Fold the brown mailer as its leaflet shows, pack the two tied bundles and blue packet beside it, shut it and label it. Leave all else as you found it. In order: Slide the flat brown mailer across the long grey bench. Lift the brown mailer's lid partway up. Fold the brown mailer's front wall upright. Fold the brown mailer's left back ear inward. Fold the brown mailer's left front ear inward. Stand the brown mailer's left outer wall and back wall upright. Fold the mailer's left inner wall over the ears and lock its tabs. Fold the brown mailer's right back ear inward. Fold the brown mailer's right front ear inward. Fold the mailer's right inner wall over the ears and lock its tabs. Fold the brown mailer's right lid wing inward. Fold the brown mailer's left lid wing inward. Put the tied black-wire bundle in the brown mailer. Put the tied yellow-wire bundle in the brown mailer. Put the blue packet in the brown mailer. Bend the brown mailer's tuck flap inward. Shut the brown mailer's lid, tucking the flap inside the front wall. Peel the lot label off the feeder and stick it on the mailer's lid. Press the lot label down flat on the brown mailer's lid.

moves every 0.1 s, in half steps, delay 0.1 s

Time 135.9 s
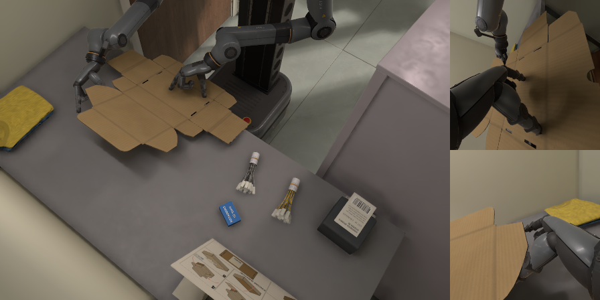C563 R393764428540553425414493449071t516487622i529605624m506544575r487540567e444744553 L468781451482588457598518496072t518513622i529392622m506456575r487460567e581747496

R527484520506488498500 L494520492524498478500t504495501i500502501
R536482526508484497500t502498499 L495520494522498479500
R546484533509484499500t503495499 L496520495517498483500t503496500i500503501
R559488544508486501500 Lt502497500i500504501
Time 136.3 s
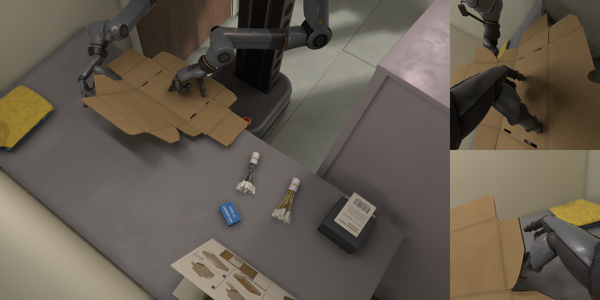C563 R398761433546555430418495442065t515493623i529605624m506544575r487540567e443744557 L467781450491595471600509497071t519512622i529392623m506456575r487460567e578747490

R566492554508490504500t504491498 Lt501497500
R568494560508490504500t503491497 L502520499i500504502
R538498532t503491497 Lt501497501
R483506483500502497500 L502520499501498494500t500497501i499505502
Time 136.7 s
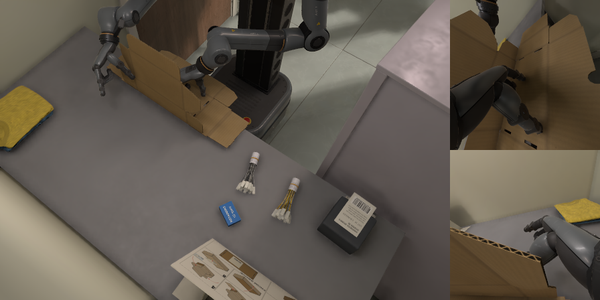C563 R412758444549560437424496435068t518490623i529605624m506544575r487540567e447746569 L467781450493596474600506497071t519512621i529392622m506456575r487460567e576748488

R442514448496506495500 Li499506502
R429522440494508495500t499496498 L502520496
R428532448493510497500 Lt501496501i499505502
R428542458496510501500t498499499
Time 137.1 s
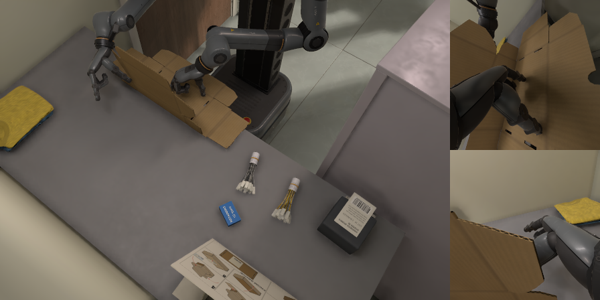C563 R404760437549558435422496438074t520484621i529605624m506544575r487540567e443744562 L466781450495596474600505498071t518513621i529394623m506456575r487460567e575748488

R428550468501508504500t498501500
R424556481507506510500t498503501 Li500506502
R440546492508504511500t499504502
R469524498t500504502
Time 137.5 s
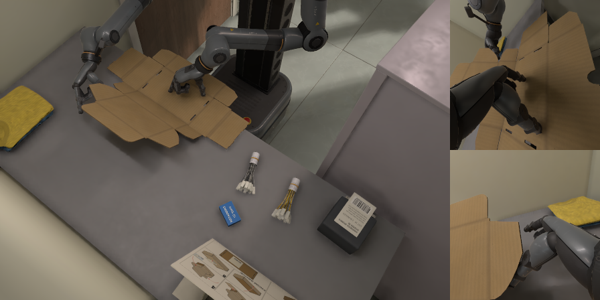C563 R389770430545559432419494442075t517483620i529605624m506544575r487540567e436740552 L466781450496596474600504498070t518512622i529394623m506456575r487460567e575748488

Lt501496501
R499502498
hold
Li499506502
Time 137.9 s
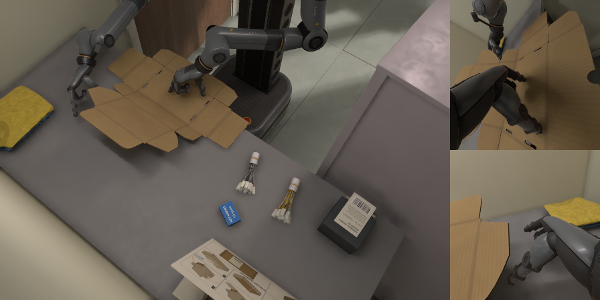C563 R385773430542561433419493442071t517487622i529605624m506544575r487540567e435739551 L466781450496596474600504498071t517512621i529394624m506456575r487460567e575748488

hold
Re483492510
Re458480523 Lt500496501
Re444468528
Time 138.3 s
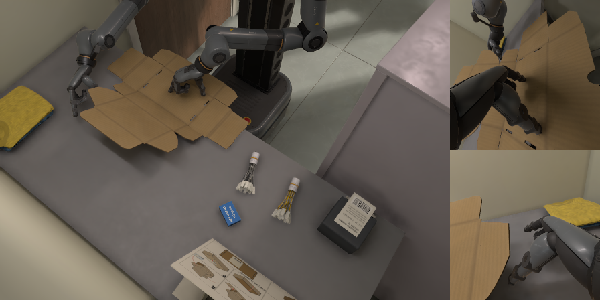C563 R385773430542561433419493442071t517487622i529605624m506544575r487540567e433738551 L466781450496596474600504498070t517512621i529395624m506456575r487460567e575748488

R496502501e446464524
R497502500e450462519
R500504500e456462514
Re461462508
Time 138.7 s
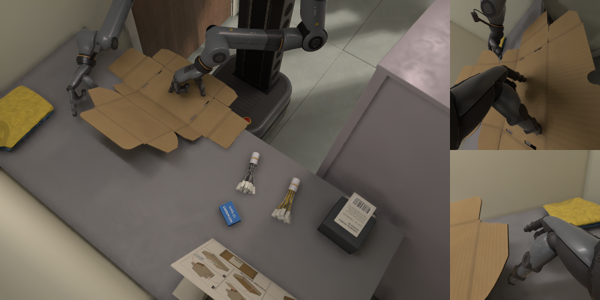C563 R385773430542561433419493442071t517487622i529605624m506544575r487540567e422731556 L466781450496596474600504498070t517512621i529395624m506456575r487460567e574748488

Re468466503
R499502498e474472502 Lt501495501
Re480476500
Re484480499 Lt501496501
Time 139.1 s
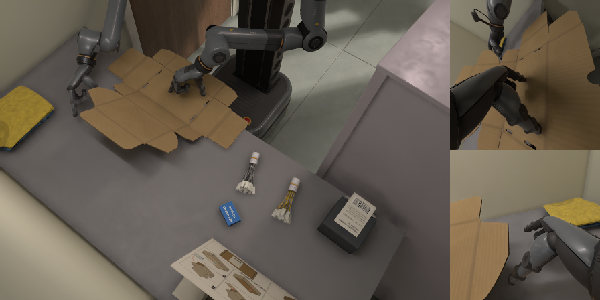C563 R385773430542562433419493442071t517487622i529605624m506544575r487540567e415724558 L466781450496596474600504498070t517512622i529395624m506456575r487460567e574748488

hold
R500502500e489486498 L505518496
R488486518505494506500 L505502496
R477466544513484515500 L506478495
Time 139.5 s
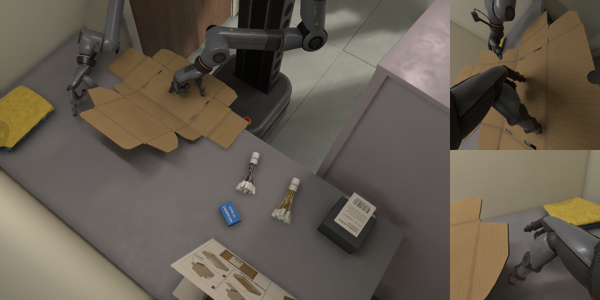C563 R385773431542562434419492442071t517487622i529605624m506544575r487540567e411718558 L466781450496597474600503498070t517512622i529395624m506456575r487460567e575748488

R477454561515482521500 L513470481510494500500e498500497
R492456570514484522500 L524478465521486502500t500502500i500499500
R528468569506486523500 L533494457530482503500t499504500i500496499
R560478565499488526500 L536500451531480502500i500495498
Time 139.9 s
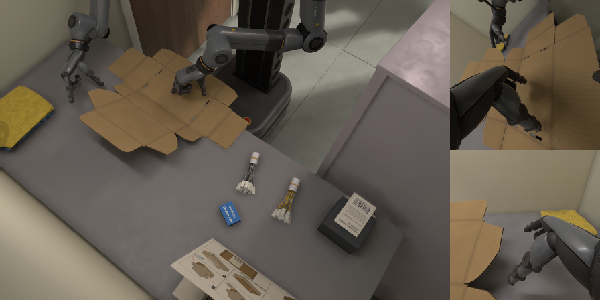C563 R382765443538574445428487432071t517487622i529605624m506544575r487540567e403704568 L470777446497599484600504505066t517510622i529399625m506456575r487460567e575748487

R498500501500500500500 L489498515493504500500 B500500499
Lt500501500
R500498503 Li500499500
hold
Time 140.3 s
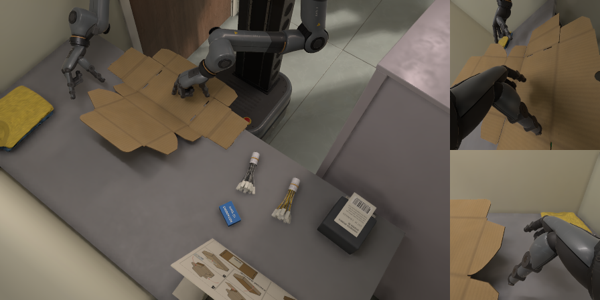C563 R383765443538574445428487432071t517487622i529605624m506544575r487540567e403704568 L470777446497599485600504505071t517512622i529395624m506456575r487460567e575748487

hold
hold
hold
R500498500 L500500500
Re505512504
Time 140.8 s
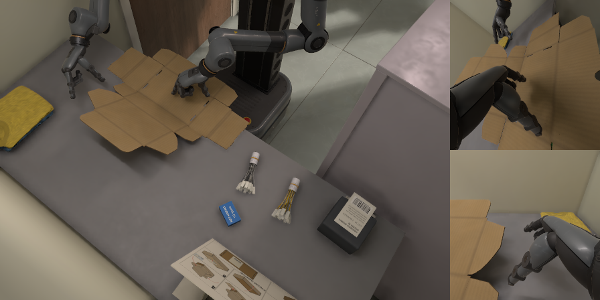C563 R382765443538574445428487432071t517487622i529605624m506544575r487540567e403704568 L470777446497599484600504505071t517513622i529395624m506456575r487460567e575748487

R499500498
R498500501500500500500
hold
hold
